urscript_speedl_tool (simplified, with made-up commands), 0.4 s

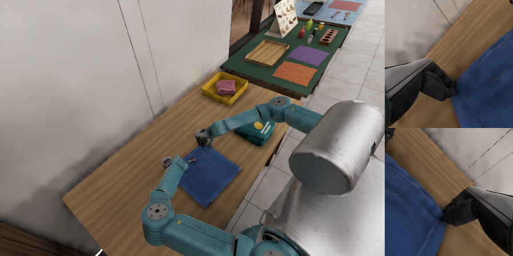R -10 901 671, -1 100 0, -77 -1 63, 0, tips 15 36 125, 22 51 126, 4 52 125. L -174 903 506, -1 100 -1, 69 0 -73, 0, tips 15 -33 124, 20 -49 125, 5 -47 125. Base. Camera 1719, -5 75 66, 100 7 0

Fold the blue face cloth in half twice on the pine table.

right: speedl(in_tool([0.001, -0.009, -0.050, 0.00, 0.00, 0.00]), a=5)
right: rq_move(255)
right: set_thumb([0.000, 0.000, 0.000])
right: set_index([0.000, 0.000, 0.000])
right: set_middle([0.000, 0.000, 0.000])
left: speedl(in_tool([0.000, 0.011, -0.050, 0.00, 0.00, 0.00]), a=5)
left: rq_move(255)
left: set_thumb([-0.001, -0.003, 0.001])
left: set_index([0.002, 0.003, 0.000])
left: set_middle([0.001, 0.002, 0.000])
set_base([0.000, 0.000, 0.000])
